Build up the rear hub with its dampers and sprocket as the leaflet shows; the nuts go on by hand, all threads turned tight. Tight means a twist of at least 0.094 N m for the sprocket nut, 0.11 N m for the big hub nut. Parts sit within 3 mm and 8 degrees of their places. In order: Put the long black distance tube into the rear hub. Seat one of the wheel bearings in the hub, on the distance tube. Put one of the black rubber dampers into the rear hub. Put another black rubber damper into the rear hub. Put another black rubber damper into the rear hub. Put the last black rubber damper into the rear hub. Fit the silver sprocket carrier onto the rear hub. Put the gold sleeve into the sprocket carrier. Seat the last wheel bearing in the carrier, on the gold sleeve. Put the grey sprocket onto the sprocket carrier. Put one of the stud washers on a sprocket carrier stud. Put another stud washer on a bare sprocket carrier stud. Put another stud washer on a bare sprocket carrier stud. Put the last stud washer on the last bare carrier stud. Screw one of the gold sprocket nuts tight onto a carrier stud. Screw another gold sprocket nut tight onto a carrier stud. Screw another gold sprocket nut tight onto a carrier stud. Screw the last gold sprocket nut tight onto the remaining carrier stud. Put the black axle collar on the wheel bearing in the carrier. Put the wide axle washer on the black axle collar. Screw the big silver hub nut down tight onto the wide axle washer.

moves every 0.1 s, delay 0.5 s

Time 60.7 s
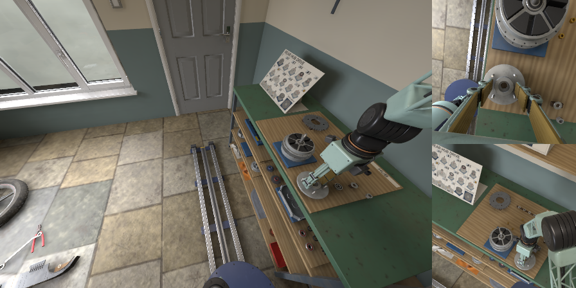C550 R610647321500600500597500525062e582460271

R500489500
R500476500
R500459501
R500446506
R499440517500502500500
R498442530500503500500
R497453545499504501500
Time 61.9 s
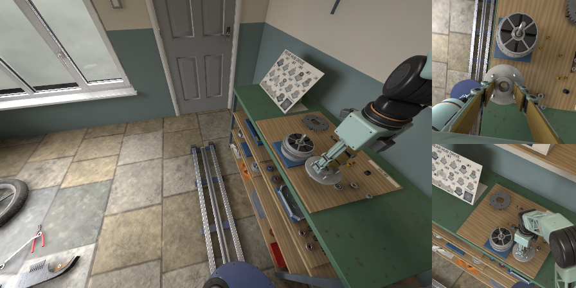C550 R610619328501600500597499523056e572450255

R497527537503503500500
R499543514
R500542502
R500527498
R500512498
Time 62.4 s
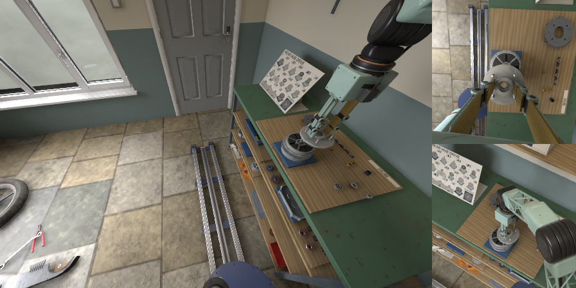C550 R607604359500600497599500512056e570456269

hold
hold
hold
hold
hold
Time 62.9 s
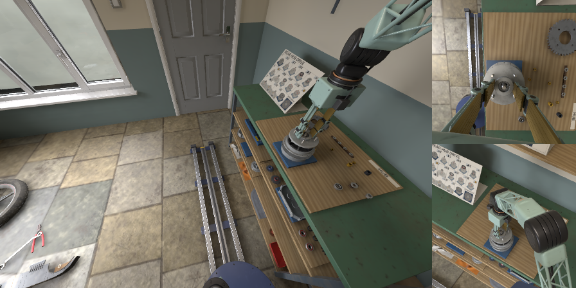C550 R606621369500600500600500509056e574463281

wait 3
R500501500500501500500
R500503500
R501503500
R500502500
R500502500
R500502500
hold
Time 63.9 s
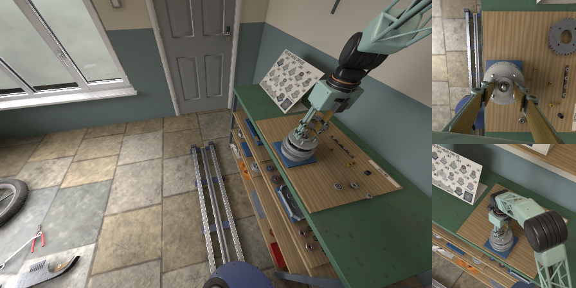C550 R606622368500600500600500509056e574464282

hold
hold
R500502500
R500504500
R500505500
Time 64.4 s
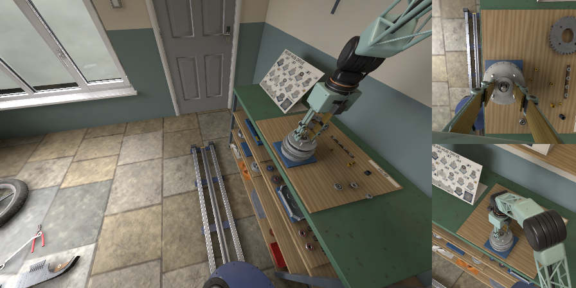C550 R606624368500600500600500508056e574465283

R500504500
R500502500
hold
hold
R500501500500500500510
R500501500500500500509
